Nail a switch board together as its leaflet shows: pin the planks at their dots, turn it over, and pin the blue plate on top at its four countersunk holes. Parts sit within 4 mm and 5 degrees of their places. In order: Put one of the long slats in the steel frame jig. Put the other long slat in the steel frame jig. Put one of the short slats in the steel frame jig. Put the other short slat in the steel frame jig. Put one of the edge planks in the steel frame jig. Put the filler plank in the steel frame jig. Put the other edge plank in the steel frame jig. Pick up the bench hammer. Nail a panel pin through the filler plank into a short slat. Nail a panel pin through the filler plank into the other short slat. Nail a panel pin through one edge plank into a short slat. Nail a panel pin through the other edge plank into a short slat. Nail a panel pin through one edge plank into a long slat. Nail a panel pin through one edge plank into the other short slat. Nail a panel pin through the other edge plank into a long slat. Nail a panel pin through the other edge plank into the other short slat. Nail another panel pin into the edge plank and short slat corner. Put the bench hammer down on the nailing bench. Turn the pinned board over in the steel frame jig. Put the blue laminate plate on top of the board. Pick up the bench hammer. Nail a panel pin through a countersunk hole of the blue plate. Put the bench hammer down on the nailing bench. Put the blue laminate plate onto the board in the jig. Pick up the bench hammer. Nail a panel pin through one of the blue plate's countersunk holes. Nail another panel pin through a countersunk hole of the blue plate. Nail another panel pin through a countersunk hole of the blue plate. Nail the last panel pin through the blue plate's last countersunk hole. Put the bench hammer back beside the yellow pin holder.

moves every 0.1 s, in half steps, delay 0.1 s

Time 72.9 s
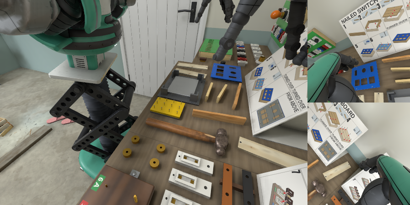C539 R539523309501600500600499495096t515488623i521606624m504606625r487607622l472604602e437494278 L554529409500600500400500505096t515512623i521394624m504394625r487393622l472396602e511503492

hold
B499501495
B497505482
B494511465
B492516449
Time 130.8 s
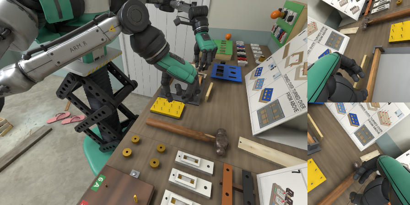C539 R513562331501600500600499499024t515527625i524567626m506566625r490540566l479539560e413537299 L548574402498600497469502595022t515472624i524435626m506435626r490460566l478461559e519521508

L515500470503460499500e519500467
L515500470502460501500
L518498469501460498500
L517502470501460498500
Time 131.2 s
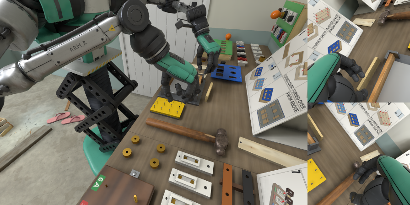C539 R513562331501600500600499499024t515527625i524567626m506566625r490540566l479539560e413537299 L551574396499600498444501583022t515472624i524435626m506435626r490460566l478461559e523522501

L517500470501460498500
L515500470502460501500
L515502470503462499500
L515512471503464499500
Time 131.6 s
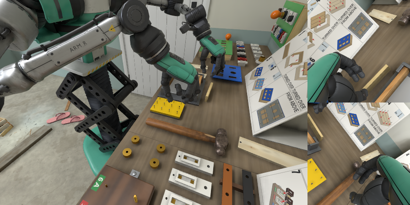C539 R513562331500600500600500499024t515527625i524567626m506566625r490540566l479539560e413537299 L554574390500600499423501564022t515472624i524435626m506435626r490460566l478461559e526524491

L512524477503470499500
L508536486500482500500e504512471
L504538495500492500500
L500526500
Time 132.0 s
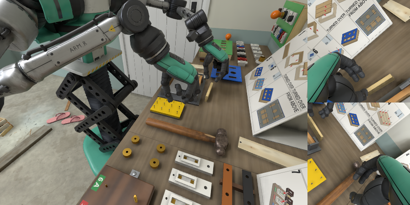C539 R513562331500600500600500499024t515527625i524567626m506566625r490540566l479539560e413537299 L557578385500600500412500547022t515472624i524435626m506435626r490460566l478461559e528526482

hold
hold
hold
L499522502
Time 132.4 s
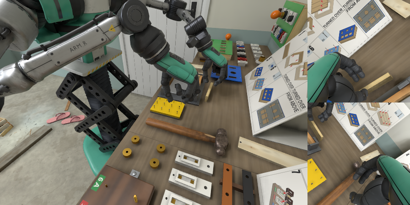C539 R513562331501600500600499499024t515527625i524567626m506566625r490540566l479539560e413537299 L557582385500600500411500546022t515472624i524435626m506435626r490460566l478461559e528528482

L501544503
L501552503
L500542500501500498500
L500526500
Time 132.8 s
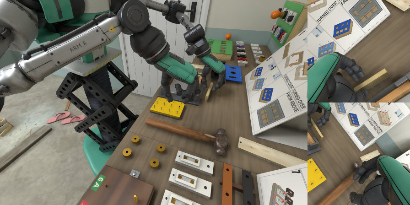C539 R513562331500600500600500499024t515527625i524567626m506566625r490540566l479539560e413537299 L557589385500600500411500546022t515472624i524435626m506435626r490460566l478461559e527530482

hold
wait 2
Lt500496500i500507500m500505500
hold
Lt500496500i500507499m500506499
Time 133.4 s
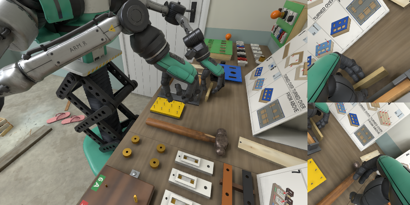C539 R513562331501600500600499499024t515527625i524567626m506566625r490540566l479539560e413537299 L557592385501600501411501546020t515471624i524436626m506436626r490460566l478461559e527532481

Lt500496500i500507499m500506499
Lt500496500i500506500m500505500
Lt500496500i500505500m500504500
Lt500499500i499501500m501500500
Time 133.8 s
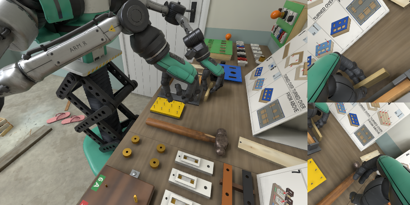C539 R513562331501600500600499499024t515527625i524567626m506566625r490540566l479539560e413537299 L557592385501600501411501546008t515467625i524444626m506443625r490460566l478461559e527532481

Lt501491497i498505498m500503498r500499499l500500499
Lt502483494i498508496m500506496r500500497l501500497
Lt502478491i498511495m499509495
Lt502479492r500500497l501499497
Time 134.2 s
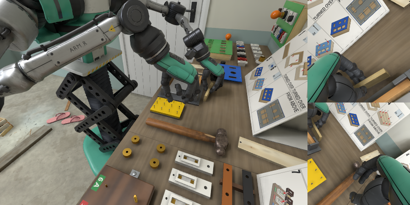C539 R513562331501600500600499499024t515527625i524567626m506566625r490540566l479539560e413537299 L557592385501600501411500546006t515465624i524445626m506444625r490460565l479461558e527532481

Li497512496m499510496r500500497l501500498
Lr500500497l500500498
Lr500500497l500500498
hold
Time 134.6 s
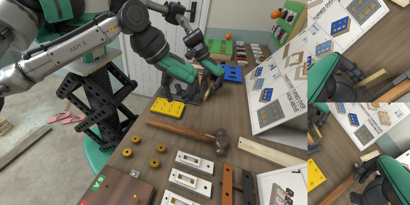C539 R513562331501600500600499499024t515527625i524567626m506566625r490540566l479539560e413537299 L557592385501600501411501546005t515465624i524446626m506444625r490460561l479461555e527532481

L500494500t503479492r500499497l500499498
L499470502
L497440501500502500500e508472506
L494416499500508500500r500499498l500499498e509460508
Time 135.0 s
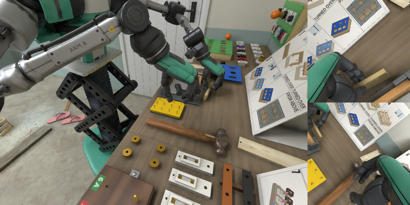C539 R513562331500600500600500499024t515527625i524567626m506566625r490540566l479539560e413537299 L557590385501600500411500546005t515465624i524446626m506445625r490459558l479460553e527531482

L487412499500514500500e508460512
L479438497500526500500
L469474495502536501500r499499499
L467494495502540501500
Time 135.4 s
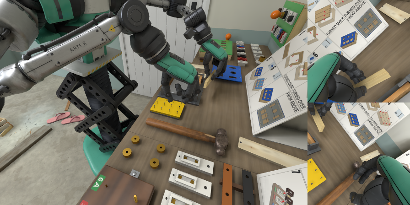C539 R513562331501600500600499499024t515527625i524567626m506566625r490540566l479539560e414538299 L555574385501600500416501555005t515465624i524446626m506445625r490459556l478459551e528524484

L468498493499540502500
L467500495499540502500
L467500495500542500500
L467498495500542500500
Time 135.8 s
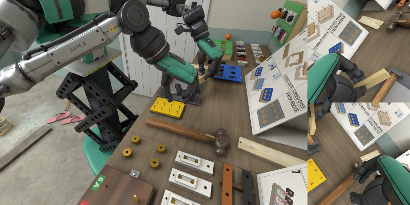C539 R513562331500600500600500499024t515527625i524567626m506566625r490540566l479539560e414538299 L548574383501600501435500576005t515465624i524446626m506445625r490458556l478459551e528524488

L467500495499540502500
L467500495499540502500e499492508
L467500495500540500500
L467498495500540500500
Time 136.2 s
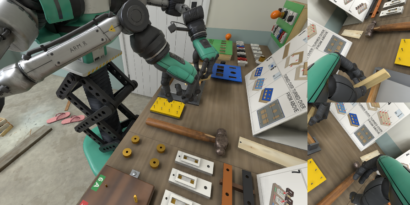C539 R513562331501600500600499499024t515527625i524567626m506566625r490540566l479539560e414538299 L541574382501600500460500591005t515465624i524446626m506445625r490458556l478459551e527523490

L465500496500540500500
L467500495499542502500
L467500495499542502500
L467498495500540500500
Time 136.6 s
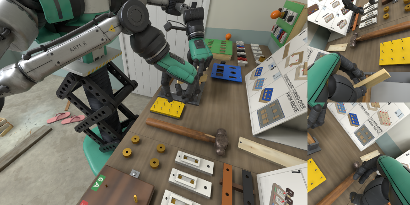C539 R513562331501600500600499499024t515527625i524567626m506566625r490540566l479539560e413537299 L535574381501600500487500599005t515465624i524446626m506445625r490458556l478459551e527523489

L467498495500540500500
L467500495502540501500
L467502495501540503500
L467504495499540502500
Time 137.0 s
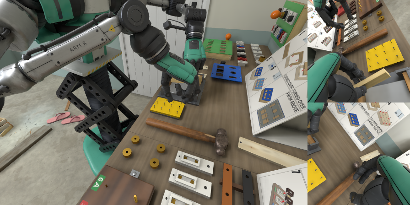C539 R513562331501600500600499499024t515527625i524567626m506566625r490540566l479539560e413537299 L528574380501600500516500599005t515465624i524446626m506445625r490458556l478459551e528524487

L474510495500534500500e504504482
L482522496500522500500
L492532499500512500500
L497526501
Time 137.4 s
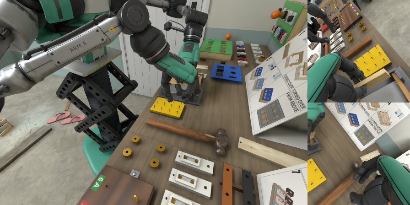C539 R513562331501600500600499499024t515527625i524567626m506566625r490540566l479539560e413537299 L523576379501600500538500593005t515465624i524446626m506445625r490458556l478459551e528525484

hold
hold
hold
L502500501497494497500
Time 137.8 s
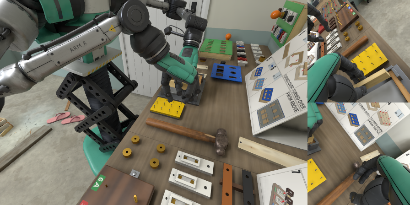C539 R513562331501600500600499499024t515527625i524567626m506566625r490540566l479539560e413537299 L523579379500600500540500592005t515465624i524446626m506445625r490458556l478459551e528527483

L504504502492492494500
L504504502490492493500
L504504502491492496500
L500508500
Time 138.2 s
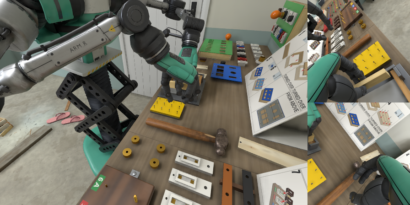C539 R513562332501600500600499499024t515527625i524567626m506566625r490540566l479539560e413537299 L523580379504600495535503593005t515465624i524446626m506445625r490458556l478459551e527527486

L500514500
L496512500
L494506504t504480493m499510495r500499500
L495508502504500506500
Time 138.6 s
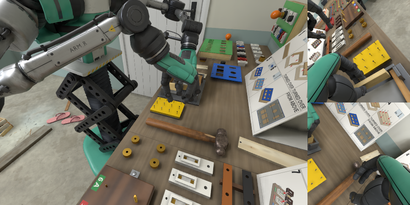C539 R513562331500600500600500499024t515527625i524567626m506566625r490540566l479539560e413537299 L523582379504600494534504594005t515465624i524446626m506445625r490458556l478459551e527528487

L498514499506500511500
L500520496
L500522496
L500518496
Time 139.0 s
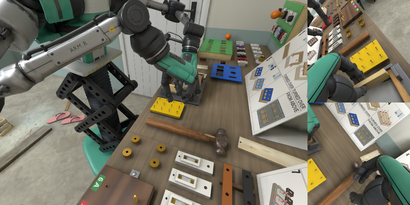C539 R513562331500600500600500499024t515527625i524567626m506566625r490540566l479539560e413537299 L523585379499600497534504594005t515465624i524446626m506445625r490457556l478459551e527530486

L499516497
L500516500
L501514503
L501508503
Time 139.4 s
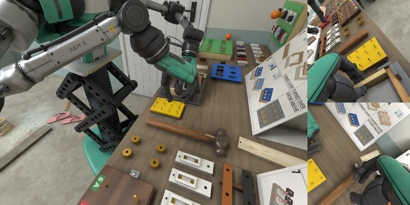C539 R513562331501600500600499499024t515527625i524567626m506566625r490540566l479539560e413537299 L523589378499600496534504594005t515465624i524446626m506445625r490457556l478459551e526531485

hold
L500500500
hold
hold
Lt501489497i499506498m500505498
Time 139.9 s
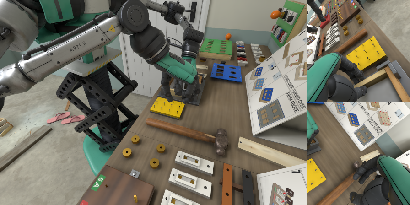C539 R513562331501600500600499499024t515527625i524567626m506566625r490540566l479539560e413537299 L523590378499600496534504594005t515465624i524446626m506445625r490457556l478459551e526532485

Lt499500500i500501500m500501500
Lt500501500i500499500m500499500
Lt500501500i499498500m500498500
Lt500501500i500497500m500498500
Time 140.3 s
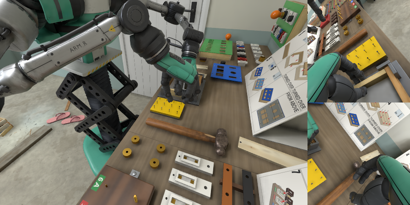C539 R513562331501600500600499499024t515527625i524567626m506566625r490540566l479539560e413537299 L523590378499600496534504594008t515467625i524445626m506444625r490457556l478459551e526532485

Lt500502500i500497500m500497500
Lt500507500i500489500m500492500r500501502l500500502
Lm500492500r500502506l500501503
Lt500503499i500493499r500501505l501502506
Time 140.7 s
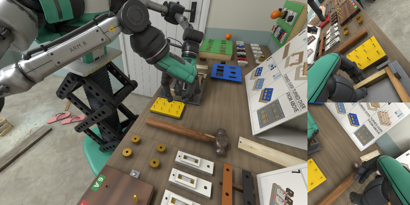C539 R513562331501600500600499499024t515527625i524567626m506566625r490540566l479539560e413537299 L523590378499600496534504594015t515470625i524440626m506440625r490458556l478459551e526532485

Lr500501503l500501503
Lt500499500m500499500r500500502
Lr500500502l500500502
Lr500500502
Lr500500502
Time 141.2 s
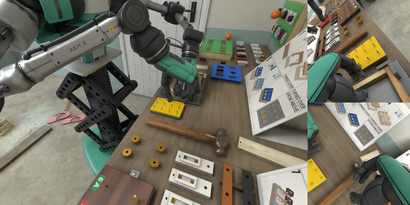C539 R513562331501600500600499499024t515527625i524567626m506566625r490540566l479539560e413537299 L523590378499600496534504594024t515473624i524433625m506434625r490459563l478460557e526532485

Lr500500502l501500502
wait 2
L500474500t500505500i500495500m500494500r500501501e504486500
L501446503t500511500i500489500m500489500l500501501e507472505
L505424518t500515500i500485500m500485500e505464519
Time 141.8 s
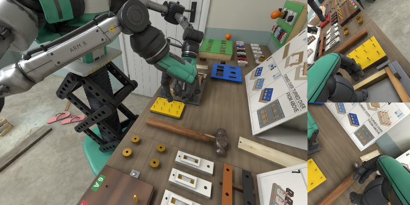C539 R513562331500600500600500499024t515527625i524567626m506566625r490540566l479539560e413538299 L523588378499600496534504594026t515474625i524432625m506432625r490459565l479460559e526531485

L512424538502500501500e500464535
L525446568
R500498500 L536472588
L541494601502500501500
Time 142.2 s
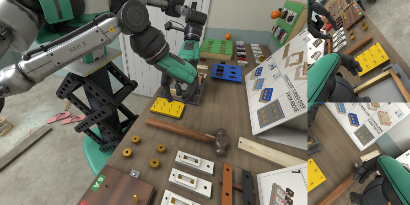C539 R513562331501600500600500499024t515527625i524567626m506566625r490540566l479539560e414538299 L525574385500600497533503594055t515488625i524418625m507418625r490460566l478461560e526524492

L540500603
L540502603503502499500
L538502602504502500500e460480566
L541500601e458480560
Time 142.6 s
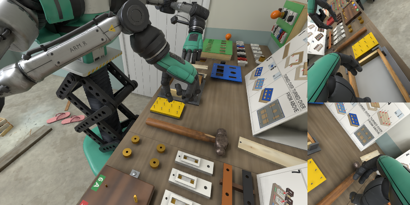C539 R513562331501600500600499499024t515527625i524567626m506566625r490540566l479539560e413538299 L534574406500600497534502594056t515488625i524418625m507418625r490460566l478461560e519523508

L541500601e459480554
L541502601
L541502601
L541500601503500499500
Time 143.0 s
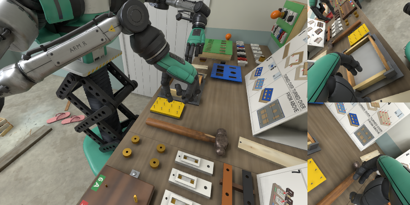C539 R513562331500600500600500499024t515527625i524567626m506566625r490540566l479539560e413538299 L542574426500600499534501594056t515488625i524418625m507418625r490460566l478461560e510518520

L541502601
L540508598
L536520592504500500500
L528542567
